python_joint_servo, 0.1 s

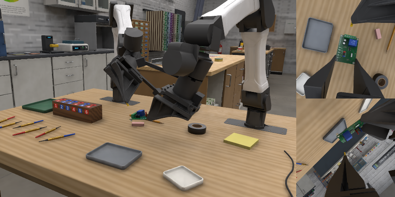R joints 45 3 126 -11 113 50, 412 5 122, 85 30 -43, -1 83 56, 0. L joints 16 16 100 55 67 114, 407 92 95, 2 -41 -91, -99 -10 2, 49. Camera 961 411 293, -83 -51 -24, -53 85 2
right.servo_j([0.789, 0.054, 2.197, -0.192, 1.971, 0.869])
right.gripper.move(0.000)
left.servo_j([0.283, 0.285, 1.738, 0.968, 1.173, 1.993])
left.gripper.move(0.049)

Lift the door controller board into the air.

right.servo_j([0.782, 0.048, 2.212, -0.241, 1.935, 0.895])
left.gripper.move(0.039)
